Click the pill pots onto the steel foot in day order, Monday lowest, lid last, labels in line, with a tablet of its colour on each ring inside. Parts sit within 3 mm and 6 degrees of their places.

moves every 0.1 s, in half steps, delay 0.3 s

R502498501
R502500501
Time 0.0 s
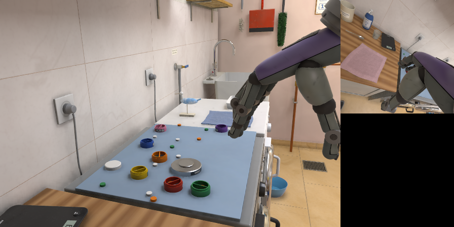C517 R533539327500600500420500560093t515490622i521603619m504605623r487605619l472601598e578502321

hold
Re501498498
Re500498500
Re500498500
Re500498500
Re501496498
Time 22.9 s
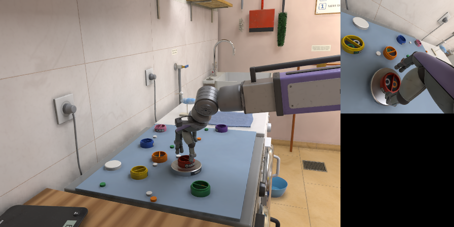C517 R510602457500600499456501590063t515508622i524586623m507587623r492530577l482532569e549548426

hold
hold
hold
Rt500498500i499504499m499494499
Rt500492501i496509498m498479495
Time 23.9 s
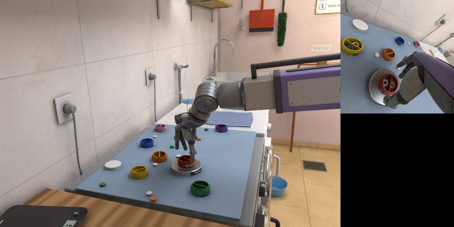C517 R510600457500600500456500590064t515496623i518599620m504550606r492531578l482532570e549547426

hold
R503498502t500502500i500498501
R505498508t500506500i500495502m500500499
R507498516t500509500i500492502
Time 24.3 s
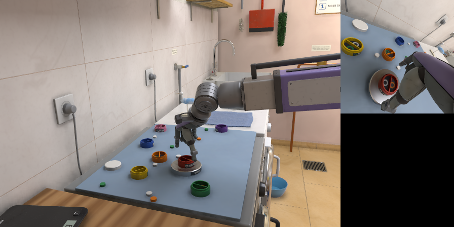C517 R510600457500600500456500590065t515490622i516604618m506536588r492531578l482532570e549547426

R509496527t500511500i500491502
R512494538t500509499i499491501
R516494547t500511492i499492496
R519496554t500511487i500491491
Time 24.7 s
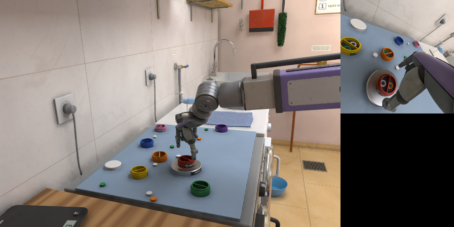C517 R511600461500600500456501590052t515499622i516595621m506536587r492531578l482532570e550547429

R518498555t501509487i501490486
R519502554t501509491i502490488
R518508555t501509494i501490492
R518510555t501510496i501490497
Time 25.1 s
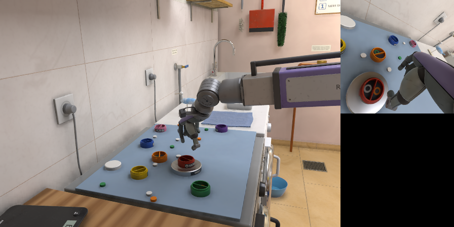C517 R514600471500600499456501590032t516513610i515583613m506536587r492531578l482532570e552546438

R517512553t501510498i501494499
R519514554t501504499i501495500
R519514554t500502500i500496500
R517512553
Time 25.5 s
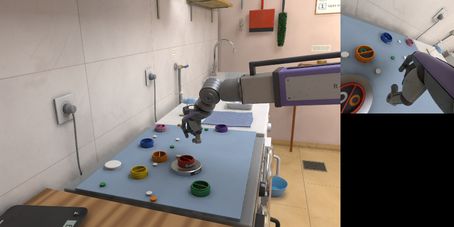C517 R518602483500600499456501590014t517525604i517571605m506536587r492531578l482532570e555548447

R517512553503500499500t500502500i500498500
R517514553t500500499i500497499
R517514553t500505498i501492497m500499496r500499497l501499498
R517514553t500499500i500499500m500501500r500501500l500500501
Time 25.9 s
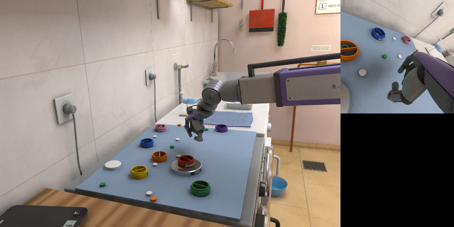C517 R521605495500600500456500590010t517527604i517568605m506536587r492531578l482532570e557551457

R517512553t500500501i499502501m500500501r500501501
R519512554i499504501l500501502
R519514554m500500501
R517514550i500501500
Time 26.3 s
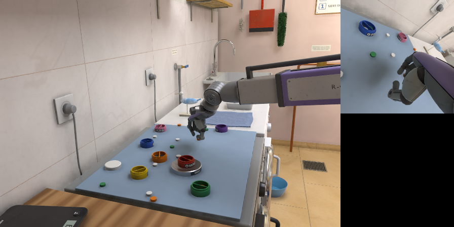C517 R525609506501600500456500590008t517528604i518565605m506536586r492531578l482532570e559554467

R516512547
R514508539
R509506527
R507504516
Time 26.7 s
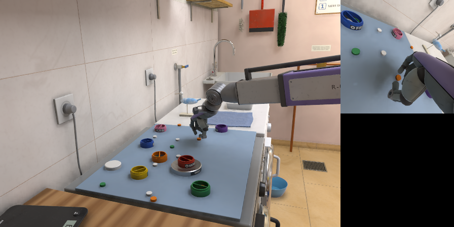C517 R528612517501600500456500590009t517528604i518567605m506536587r492532579l482532571e561557477

hold
hold
hold
R500506500
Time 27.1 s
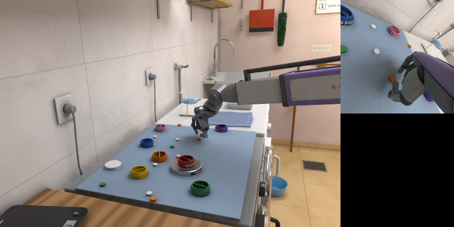C517 R529613521500600500456500590009t517528604i518567605m506536587r492532579l482532571e562558480

R500514500
R501518498
R501520498499500502500
R501516498
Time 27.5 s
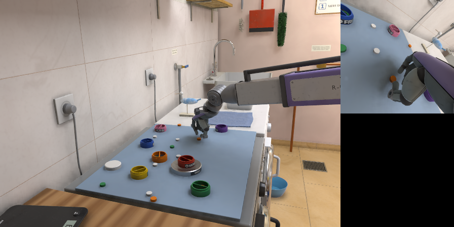C517 R529615521501600500456500590009t517528604i518567605m506536587r492532579l482532571e562559480

R502510501
hold
hold
hold
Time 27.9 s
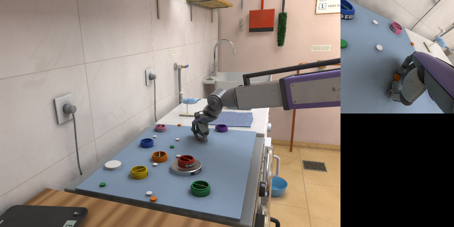C517 R529618521500600500456500590008t517528604i518567604m506536587r492532579l482532571e562562480

Rt500504500i500498501
Rt500505500i500496501
hold
Rt500503500i500496500
Ri500495500
hold
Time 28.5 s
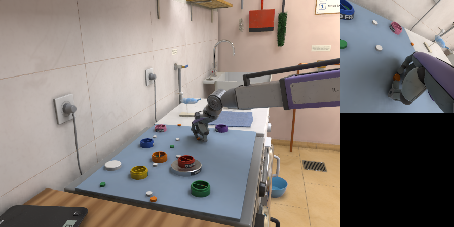C517 R529618521500600500456500590004t517532604i518565605m506536587r492532579l482532571e562562481

Rt500498499i500499500r500499499
Ri500499499m500499497r500499497l501499498
R502500497t500501499i500498499m500499496r500499496l501499497
R502494497r500499496
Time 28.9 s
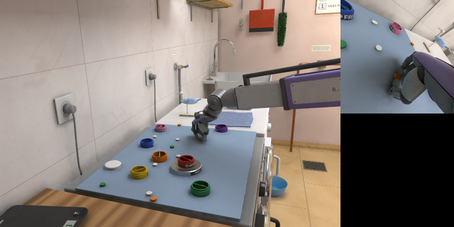C517 R529618521500600500456500590002t517533605i518563605m506536587r492532579l482532571e562562481

R500486493m500499497r500499497l501500498
R499476483r500499497
R493472465500496500500
R488472443500494500500i500498499
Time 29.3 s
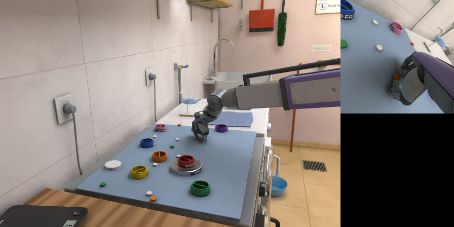C517 R529617521500600500456500590002t517533604i518562604m506535583r492531575l482531568e562561480

R483476427500492500500
R482480414500490500500
R479482408500488500500
R478482405500488500500
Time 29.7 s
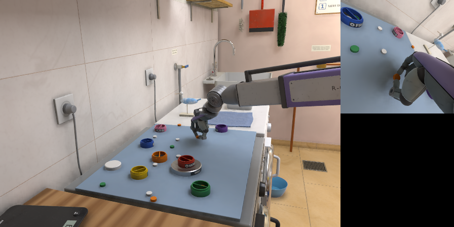C517 R527612512500600500453500588001t517533604i518562604m506535582r492530574l482531566e561556470

R478482405499488502500
R478482405499490502500
R477484407497490501500
R478486405498488499500
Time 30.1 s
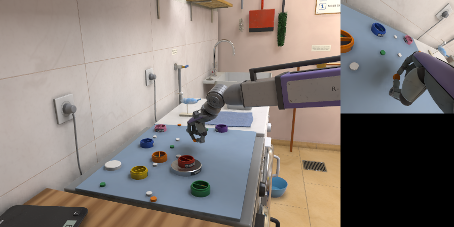C517 R522608492500600501446499584001t517533604i518562604m506535582r492530574l482531566e560553454

R481488411498490499500
R482492421499490502500
R485496440499492502500
R492500460
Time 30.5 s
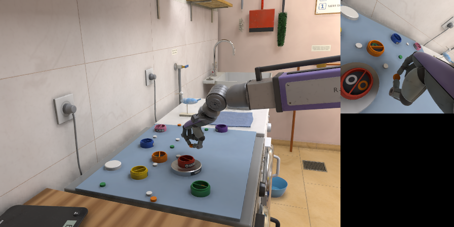C517 R517605471500600501440500580001t517533604i518562604m506535582r492530574l482531566e558551438

R496500479497498501500
hold
hold
R502498501
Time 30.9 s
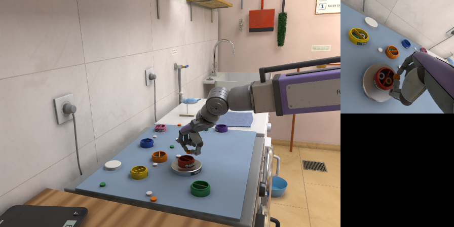C517 R514605460500600501436499577001t517533604i518562604m506535582r492530574l482531566e557551431

hold
R502500501
R503504502
R502508504501500498500
R502512504
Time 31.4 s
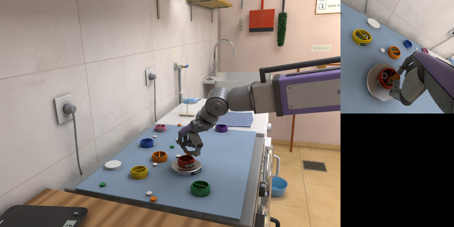C517 R514605459500600500436500577001t517533604i518562604m506535582r492530574l482531566e557551431

R502510501
R503506499
R502504501
hold
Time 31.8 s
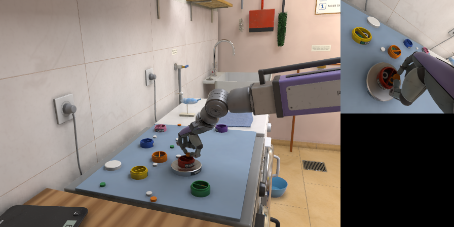C517 R514607460501600500436500577001t517533604i518562604m506535582r492530574l482531566e557552431

hold
hold
Ri500499500r500500499
Rt500500499i500501500r500500501
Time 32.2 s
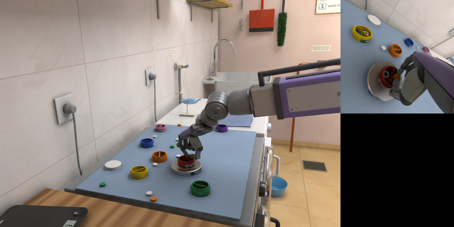C517 R514608460500600500436500577001t517533604i518562604m506535582r492530574l482531566e557553431

Rt500499500r499500500
Rr500500499
Rt500498500i500501500r500500499
Rt500498500
R503494499i500501500
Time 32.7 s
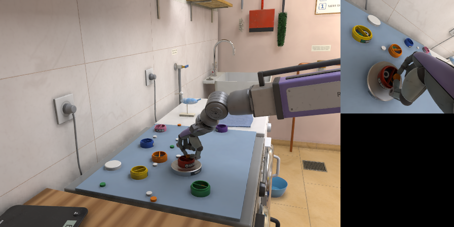C517 R514608460500600500436500577002t517532604i518563604m506535582r492530574l482531566e557553431

R503486499m500501503r500501502l500500502
R502478501r499501503
R502470501i499501500m500501503l500501502
R502470501m500501503r500500502l500501502
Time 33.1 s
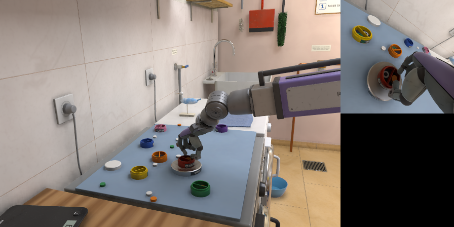C517 R514607460500600500436500577004t517530604i518564604m506535582r492530574l482531567e557552431

R502474501r500500501l500501502
R502484501
Rl500500502
hold
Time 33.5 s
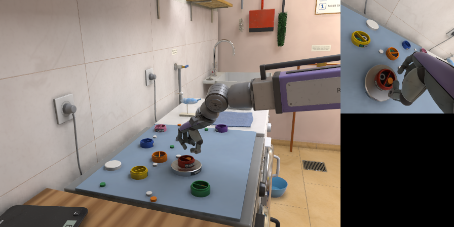C517 R514601460500600500436500577006t517530604i518565605m506536586r491531578l482532569e557547431

hold
R503500511t501498500i500502501
R501502526
R496506545t500498500
R492512563
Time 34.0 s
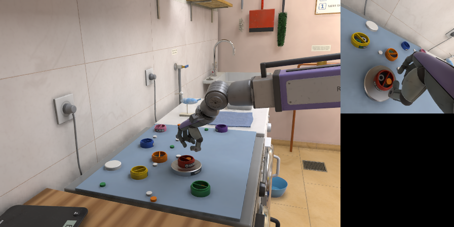C517 R514601460500600500436500577006t517530604i518565605m506536586r491531578l481532571e557547431

R492514582
R491516593
R491518595
R490518597
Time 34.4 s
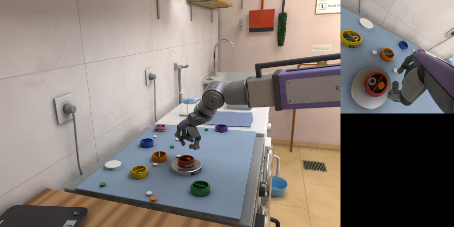C517 R512603471501600500436500577009t517528604i518567606m506536587r491531578l481532571e554549443

R490518597
R491518595502500501500
R490516594
R490516594
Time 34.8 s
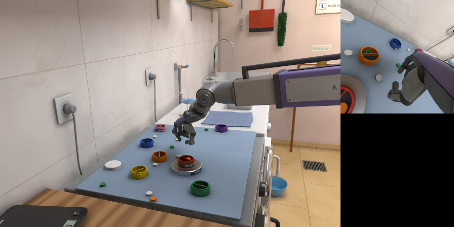C517 R510607491501600500436501577009t517528604i518567606m506536587r491531578l481532571e550553461

R492514586
R494512571
R497508552
R497504531
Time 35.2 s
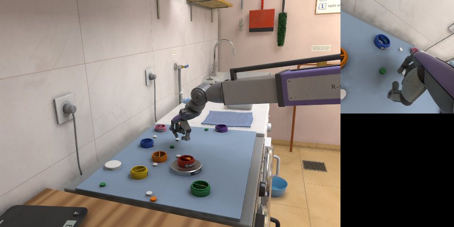C517 R507611512501600500436501577009t517528604i518567606m506536587r491531578l481532571e547557479

R501500514
hold
hold
hold
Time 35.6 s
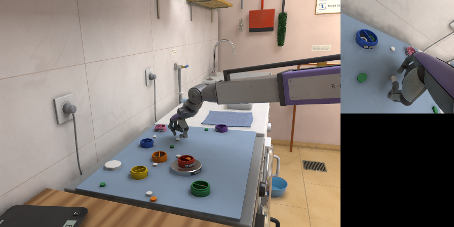C517 R506613522500600500436500577009t517528604i518567606m506536587r491531578l481532571e545558486

hold
R501506498
R499514497499500502500
R499520497
R501522498
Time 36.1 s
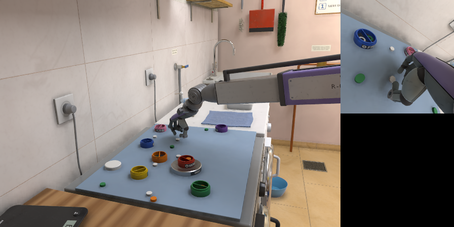C517 R506613522500600500436500577009t517528604i518567606m506536587r491531578l481532571e545559486

R503516499
R502508501
hold
R503504499
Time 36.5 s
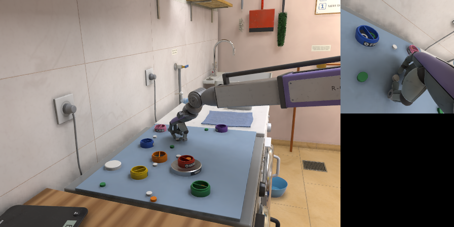C517 R506618521500600500436500577009t517528604i518567605m506536587r491531578l481532571e545563486

Ri499501501
hold
Rt500502500i499499501
Rt500505500i500496500
hold
Rt500504500
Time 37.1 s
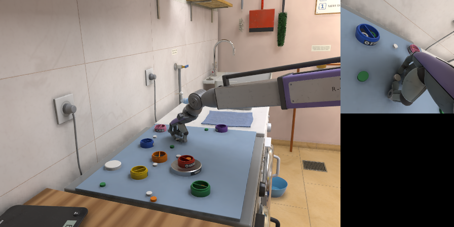C517 R506618522499600500436499577008t517528604i518566604m506536587r491531578l481532571e545563486

Ri500496500
Rt500502500
Rt500502500i500496500
Rt500499499i500499500m500500499r500500499l501500499
